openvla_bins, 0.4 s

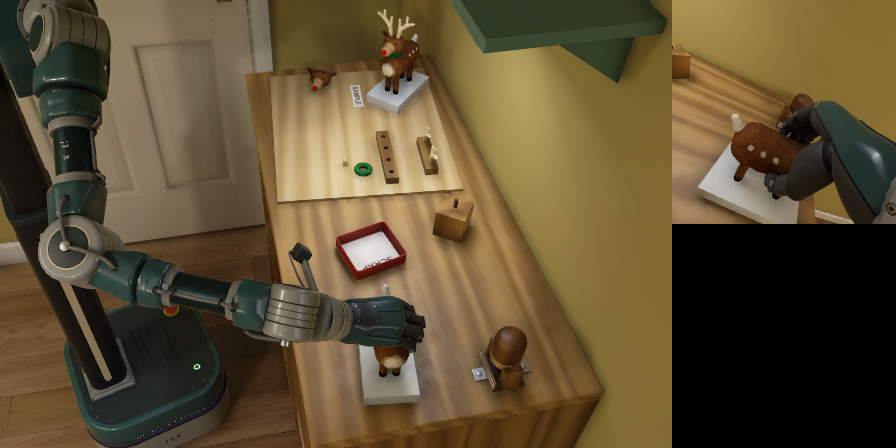R 86 170 1108, 25 45 86, 96 -25 -15, 49, tips 15 14 124, 21 78 125, 3 79 125, -11 78 121, -27 75 109. Base. Camera 1028, 0 -69 -72

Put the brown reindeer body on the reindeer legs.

128 127 128 128 128 128 125 129 118 129 128 134 129 128 131 129 128 129 128 128 129 128 128 128 128
